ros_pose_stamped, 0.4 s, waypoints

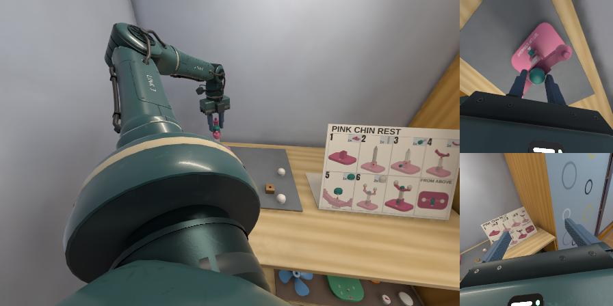R 428 -227 381, 86 51 -7, 51 -86 -3, 110. L 247 702 190, 0 0 -100, 97 23 0, 37. Base. Head 68 36. Camera 62 81 526, 30 75 -59, 93 -37 0
right_pose: {position: {x: 0.4284, y: -0.2265, z: 0.3806}, orientation: {x: -0.708, y: -0.183, z: -0.655, w: 0.188}}
right_gripper: {position: 0.1100}
left_pose: {position: {x: 0.2466, y: 0.7020, z: 0.1896}, orientation: {x: -0.619, y: -0.785, z: 0.001, w: 0.000}}
left_gripper: {position: 0.0375}
base: {forward: 0.0000, left: 0.0000, turn_left: 0.000}
head: {pan: 1.193, tilt: 0.633}

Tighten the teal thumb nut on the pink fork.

right_pose: {position: {x: 0.4284, y: -0.2265, z: 0.3805}, orientation: {x: -0.708, y: -0.183, z: -0.655, w: 0.188}}
left_pose: {position: {x: 0.2459, y: 0.7018, z: 0.1899}, orientation: {x: -0.174, y: -0.985, z: 0.001, w: 0.000}}
